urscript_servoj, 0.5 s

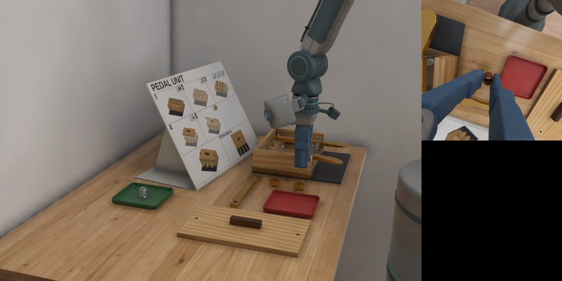R joints -69 33 123 0 24 -24, 190 415 84, 0 0 -100, -100 -6 0, 17. Torso joints 253. Base. Camera -1160 123 561, 89 35 -30, 38 -93 2
servoj([-1.2048, 0.5712, 2.1484, -0.0077, 0.4203, -0.4200])
rq_move(207)
set_torso([0.253])
set_base([0.000, 0.000, 0.0000])

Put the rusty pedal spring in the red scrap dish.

servoj([-1.4071, 0.6081, 2.2707, 0.0113, 0.2562, -0.2355])
rq_move(224)
set_base([0.000, 0.000, 0.0002])
